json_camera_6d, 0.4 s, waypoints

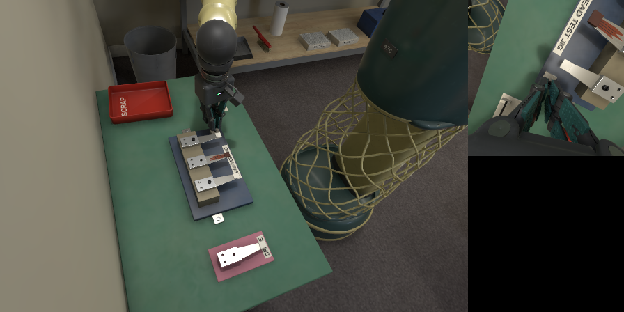R -60 -100 743, -11 57 82, -83 40 -39, 7. Camera 605, 11 -57 -81
{"arm": {"position": [-0.060, -0.100, 0.743], "rotation": [0.545, 0.719, -0.431, -0.832, 0.399, -0.387], "gripper": 0.007}}

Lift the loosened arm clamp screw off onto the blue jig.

{"arm": {"position": [-0.061, -0.097, 0.748], "rotation": [0.546, 0.717, -0.433, -0.831, 0.401, -0.385], "gripper": 0.006}}
